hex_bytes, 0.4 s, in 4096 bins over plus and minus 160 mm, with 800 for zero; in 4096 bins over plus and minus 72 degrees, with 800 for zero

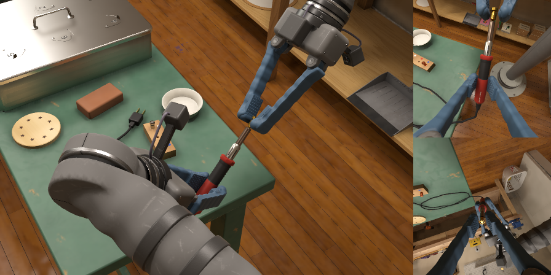R 92 541 544, -51 70 -50, 54 -19 -82, 15. L 25 625 477, 51 71 49, 69 0 -72, 19. Camera 1627, 3 73 68, 100 -4 0

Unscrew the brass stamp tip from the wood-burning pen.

8028008067F4801DACE17800800800800800800FF3
